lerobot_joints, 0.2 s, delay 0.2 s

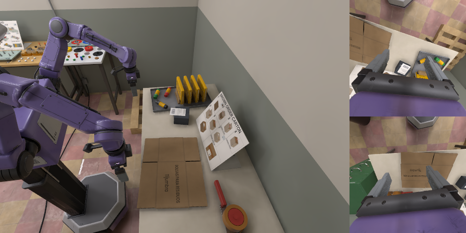R joints 170 -17 -19 115 43 -74 -6, 429 -298 358, 0 0 -100, 0 100 0, 94. L joints 152 23 27 98 -11 -81 54, 506 200 346, 0 0 -100, 0 100 0, 94. Torso joints 811. Base. Camera 540 -649 961, 17 67 -72, 97 -24 1
{"right_j1.pos": 169.7, "right_j2.pos": -17.4, "right_j3.pos": -18.6, "right_j4.pos": 114.6, "right_j5.pos": 42.8, "right_j6.pos": -73.7, "right_j7.pos": -6.3, "right_grip.pos": 100, "left_j1.pos": 152.0, "left_j2.pos": 23.0, "left_j3.pos": 27.3, "left_j4.pos": 97.6, "left_j5.pos": -10.9, "left_j6.pos": -81.3, "left_j7.pos": 53.5, "left_grip.pos": 100, "t1.pos": 810.6, "forward.pos": 0.0, "left.pos": 0.0, "turn_left.pos": 0.0}

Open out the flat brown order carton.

{"right_j1.pos": 169.0, "right_j2.pos": -17.4, "right_j3.pos": -18.4, "right_j4.pos": 113.8, "right_j5.pos": 42.9, "right_j6.pos": -73.9, "right_j7.pos": -5.8, "right_grip.pos": 100, "left_j1.pos": 151.3, "left_j2.pos": 23.0, "left_j3.pos": 27.3, "left_j4.pos": 96.8, "left_j5.pos": -10.8, "left_j6.pos": -81.4, "left_j7.pos": 53.2, "left_grip.pos": 100, "t1.pos": 810.6, "forward.pos": 55.0, "left.pos": 1.4, "turn_left.pos": 3.3}
